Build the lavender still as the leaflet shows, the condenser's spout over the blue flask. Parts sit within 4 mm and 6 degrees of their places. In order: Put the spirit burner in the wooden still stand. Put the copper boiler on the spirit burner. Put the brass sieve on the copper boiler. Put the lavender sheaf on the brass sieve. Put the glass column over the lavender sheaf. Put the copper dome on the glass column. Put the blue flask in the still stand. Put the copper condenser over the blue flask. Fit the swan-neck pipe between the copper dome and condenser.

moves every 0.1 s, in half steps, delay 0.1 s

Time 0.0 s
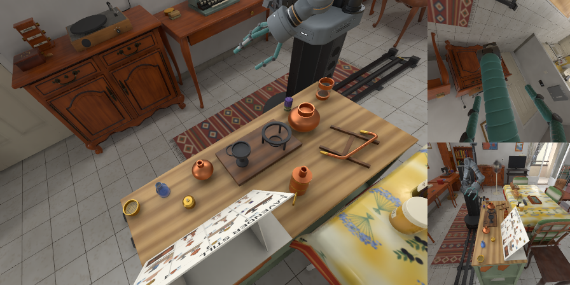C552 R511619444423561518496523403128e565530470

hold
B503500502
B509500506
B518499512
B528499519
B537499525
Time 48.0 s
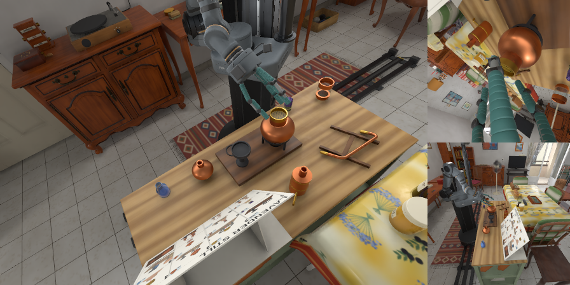C552 R529625378557562445455579542082e476531450

R481438518
R491446508
R498468502
hold
hold
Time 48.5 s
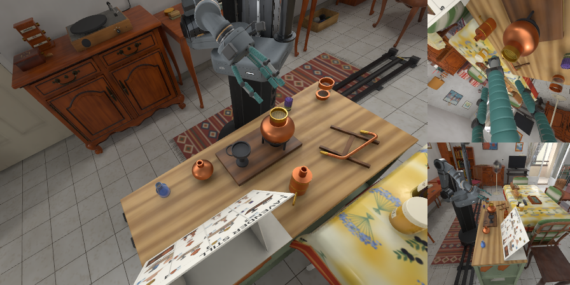C552 R526614380557562445455579543082e470526459

hold
B499500500
B493503500
B483509501
B472516502
B461522502
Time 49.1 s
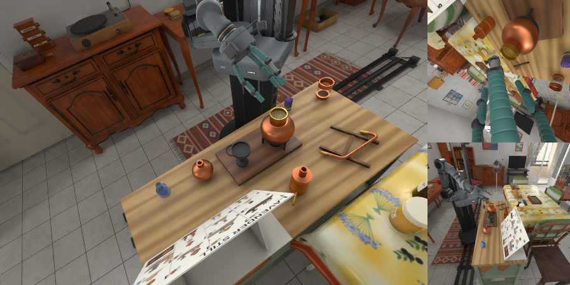C552 R528614382557562446455579543082e473526461

B453526503
B449528503
B447529503
B449530503
B453528503
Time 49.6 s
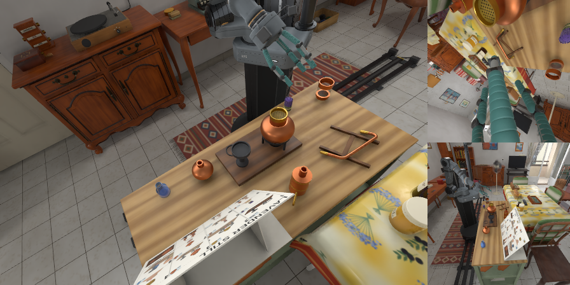C552 R558614400557562446455579542082e504526479

B459523502
B467518502
B478512501
B490506501
hold
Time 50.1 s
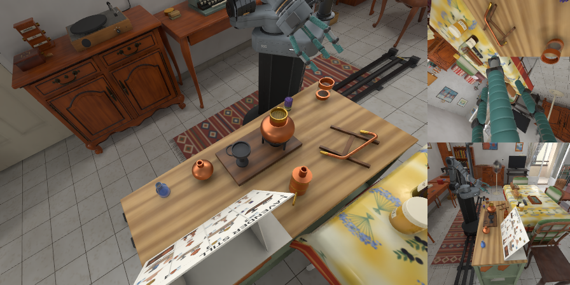C552 R577614411558562446454579541082e519526488

hold
hold
hold
hold
hold
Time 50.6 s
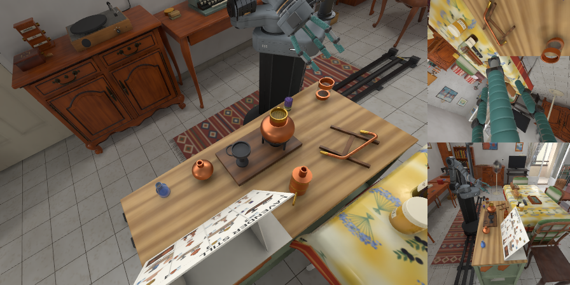C552 R577614410558562447454579542082e519526488

R485520505500496500479
R470542512500494500500
R458560517500490500500e507522472
R451568520500488500500e498530462
R448574525500488500500e486540454
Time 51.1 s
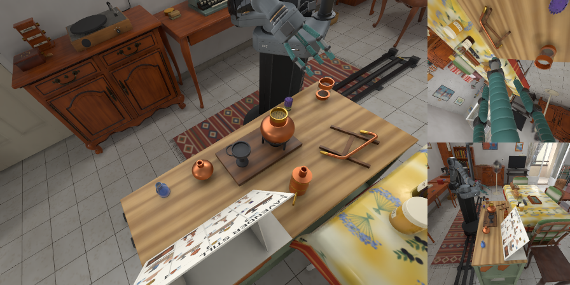C552 R570624413561562450452579539066e520531482

R447576521500488500500e474542450
R448576523500488500500e463550448
R448576523500488500500
R449572523500488502500
R455568519500490502500
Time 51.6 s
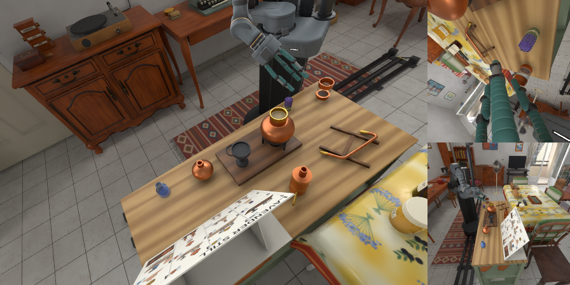C552 R557642419567561457449579533061e512542470

R462556516502492502500
R472540512502494502500
R485522507500496502500
hold
hold
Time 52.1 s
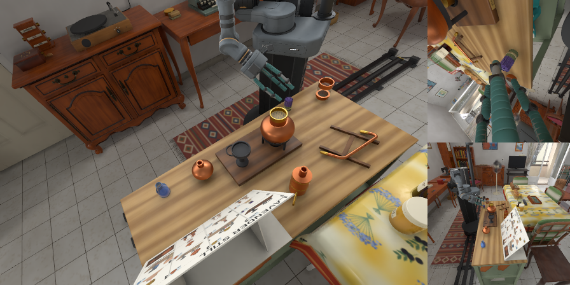C552 R549655424570561462446579529061e502553463

hold
R513514495
R525528491
R526532489
R520528490
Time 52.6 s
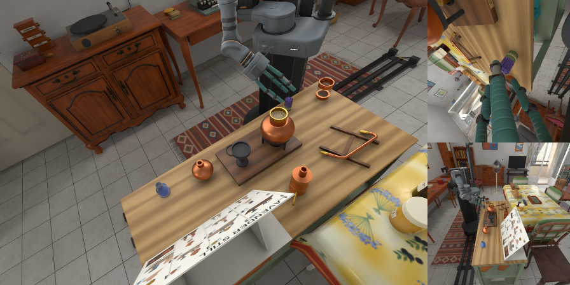C552 R551658423569562463446579529061e504555461

R517524492
R515520493
R507512496
R502504498
hold
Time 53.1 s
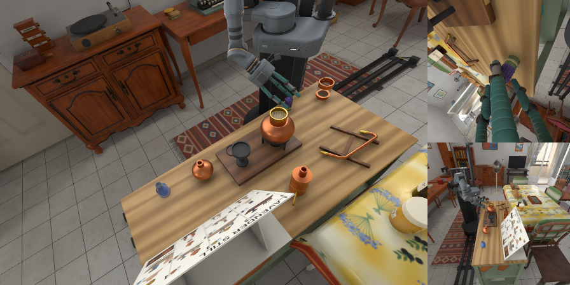C552 R556664420569562462446579530061e507561456

hold
R500500502500500500478
hold
R500500500
hold
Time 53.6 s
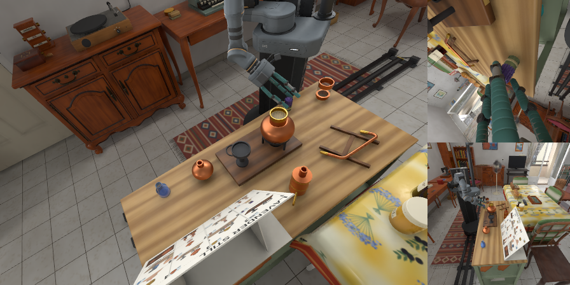C552 R556664421569562462446579529053e507561456

hold
hold
R500496500
R500476500
R500454498500502500500
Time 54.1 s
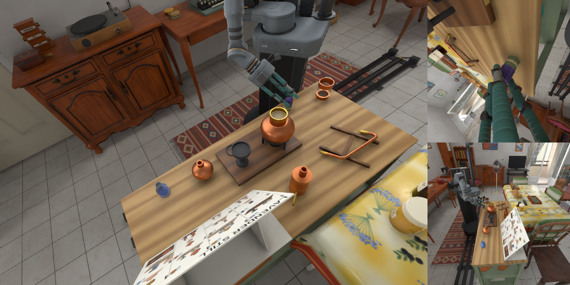C552 R556664420569562462446579530041e507559457

R494438489
R487430478500504500500
R477428460500506500500
R470426445500508500500
R465424438500510498500
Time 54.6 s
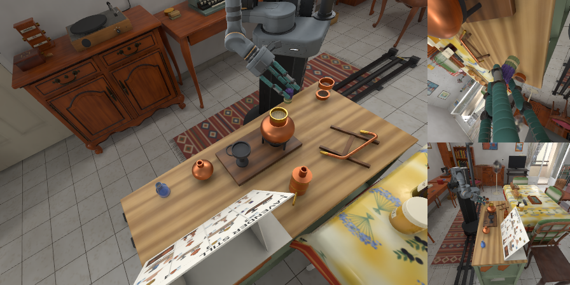C552 R552646414567562459447578532041e507544465

R464424436500510498500
R465424438500512500500
R469426437500512500500
R475424436500516498500
R478424433500520498500
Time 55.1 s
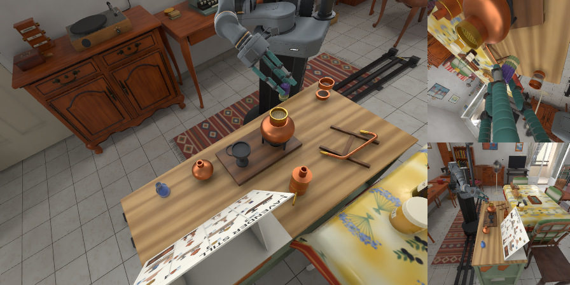C552 R543627398563562454450578537041e506536469

R478436433500526500500
R480452433500532500500
R479472437498534498500
R480488443498534498500
R485510458500526500500
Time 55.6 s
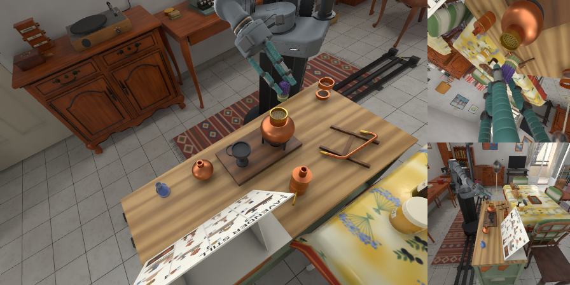C552 R536612380550562439461578548041e509531471

R491528475500516500500
R494524489498508500500
hold
hold
hold
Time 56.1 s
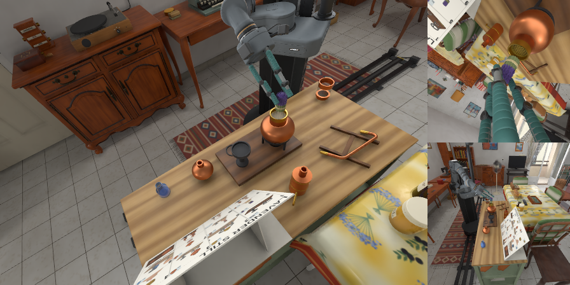C552 R534615374541561433468579552041e510533468

R500504500
R496516499502500502500
R494526499
R496526499
R498520498
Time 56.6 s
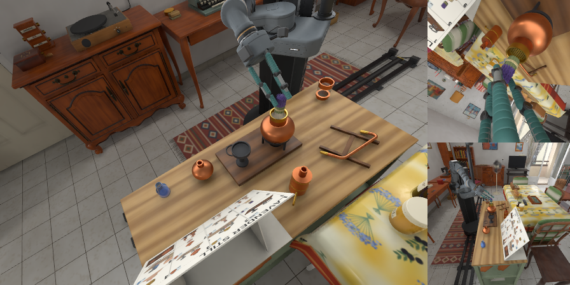C552 R533619373540563433467578553041e510534466

R500516500
R502516500
R500516500
R500514500
R500508500
